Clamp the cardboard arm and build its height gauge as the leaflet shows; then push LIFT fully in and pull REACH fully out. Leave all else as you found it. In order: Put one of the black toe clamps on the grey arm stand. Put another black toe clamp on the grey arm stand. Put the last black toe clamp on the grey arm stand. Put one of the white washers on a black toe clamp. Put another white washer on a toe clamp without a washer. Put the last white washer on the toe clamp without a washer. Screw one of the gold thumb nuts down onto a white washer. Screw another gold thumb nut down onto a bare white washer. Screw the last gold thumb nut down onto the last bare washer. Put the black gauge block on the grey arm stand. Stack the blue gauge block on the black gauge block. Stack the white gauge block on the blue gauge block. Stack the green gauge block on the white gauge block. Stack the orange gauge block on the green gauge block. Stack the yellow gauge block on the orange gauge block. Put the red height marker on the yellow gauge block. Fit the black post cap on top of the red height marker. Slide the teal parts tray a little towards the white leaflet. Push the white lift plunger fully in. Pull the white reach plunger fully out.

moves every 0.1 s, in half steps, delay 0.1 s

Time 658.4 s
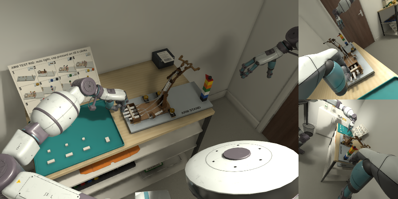C548 R650695476500600500400500500119t521486652i530630654m506630655e691638370 L470720434516598508409518462000t530446600i526440654m509445593e388673323

L469452474e491486470
L473462476e493486475
L483472484
L492486492
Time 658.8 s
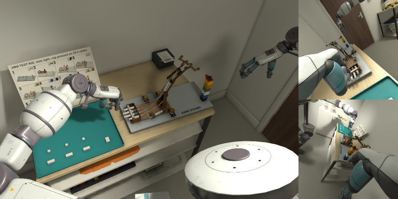C548 R650695475500600500400500500119t521486652i530630654m506630655e691639371 L464711429516598508409518462000t530446600i526440654m509445593e386671316

hold
L500502500
hold
hold
Lt500498507i499489503m499500505
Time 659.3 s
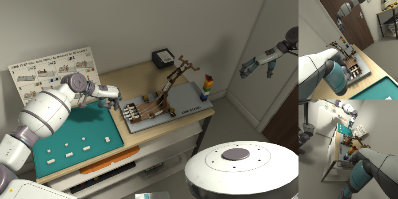C548 R650695476500600500400500500119t521486652i530630654m506630655e691639370 L463709428516598508409518462000t530446600i526440654m509445593e386670315

Lt497510535i498468505m499496524
L500500500t494539552i500447503m497470551
Lt492562543i503443498m498442553
Lt495555520i505459496m498431535
